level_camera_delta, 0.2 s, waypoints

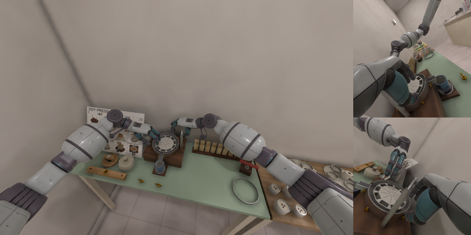R 9 598 592, -36 92 18, -82 -40 40, 43, tips 22 27 153, 33 90 155, 9 90 154. L -148 593 512, 40 92 -1, -92 40 6, 42, tips 21 -28 153, 34 -90 154, 9 -91 155. Base. Head 6 38. Camera 743, 0 62 79, 100 0 0

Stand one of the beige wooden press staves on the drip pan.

R500495501500500500499t500500500i500500500m500500500 L500494500500501500502t500502500i500500500m500499500 B500500500 E498501
